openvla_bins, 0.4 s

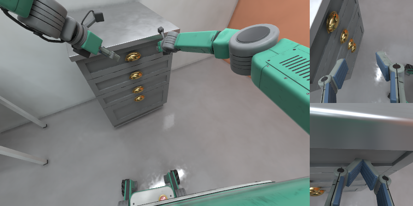R 33 -345 790, -23 -28 93, 96 -23 17, 0. L -169 -184 483, 37 7 93, 81 47 -36, 50. Base. Camera 464, 0 -61 -80

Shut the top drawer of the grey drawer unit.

128 127 128 128 128 128 1 128 128 128 128 128 128 109 128 128 128
